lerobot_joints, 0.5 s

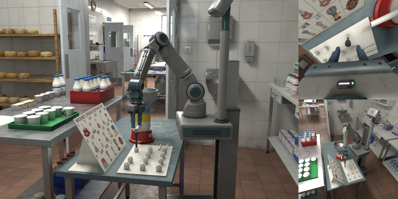R joints 6 33 47 121 -37 42 97, 418 227 171, 0 0 -100, -52 -86 0, 52. Torso joints 519. Base. Camera 325 1827 609, 1 -98 -18, -100 -1 0
{"j1.pos": 5.9, "j2.pos": 33.0, "j3.pos": 47.3, "j4.pos": 120.6, "j5.pos": -37.2, "j6.pos": 41.9, "j7.pos": 97.0, "grip.pos": 48, "t1.pos": 519.5, "forward.pos": 0.0, "left.pos": 0.0, "turn_left.pos": 0.0}

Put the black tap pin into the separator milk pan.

{"j1.pos": 1.6, "j2.pos": 37.7, "j3.pos": 41.4, "j4.pos": 121.2, "j5.pos": -42.4, "j6.pos": 36.4, "j7.pos": 100.7, "grip.pos": 42, "t1.pos": 519.5, "forward.pos": 0.0, "left.pos": 0.0, "turn_left.pos": 0.0}
